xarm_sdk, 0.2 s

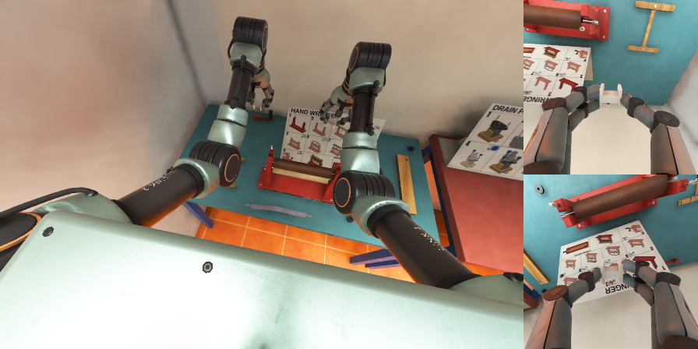R 648 -144 370, 16 3 -99, 26 96 7, 25, tips 0 -20 145, 12 22 146, -12 22 146. L 660 131 396, 20 -1 -98, 0 100 -1, 25, tips 0 21 145, 12 -21 146, -12 -21 146. Base. Camera 119 10 859, 48 9 -87, 19 -98 0
right.set_servo_cartesian([648.0, -144.5, 369.6, 176.2, 8.3, 164.5])
right.set_gripper_position(170)
right.move_thumb(0.0, -19.8, 145.3)
right.move_index(11.5, 22.4, 146.2)
right.move_middle(-11.5, 22.5, 146.1)
left.set_servo_cartesian([660.4, 130.7, 395.7, -179.5, 11.5, 180.0])
left.set_gripper_position(170)
left.move_thumb(0.0, 21.0, 145.2)
left.move_index(11.5, -21.3, 146.3)
left.move_middle(-11.5, -21.2, 146.3)
base.move(0.0, 0.0, 0.0)

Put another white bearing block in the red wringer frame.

right.set_servo_cartesian([647.8, -145.0, 369.5, 176.3, 8.3, 164.6])
right.set_gripper_position(72)
right.move_thumb(0.0, -5.2, 139.8)
right.move_index(11.5, 11.1, 142.9)
right.move_middle(-11.5, 11.1, 142.7)
left.set_servo_cartesian([660.3, 130.1, 395.8, -179.5, 11.5, 180.0])
left.set_gripper_position(69)
left.move_thumb(0.0, 6.2, 139.8)
left.move_index(11.5, -9.8, 142.6)
left.move_middle(-11.5, -9.7, 142.6)
base.move(-34.5, -27.3, -1.6)
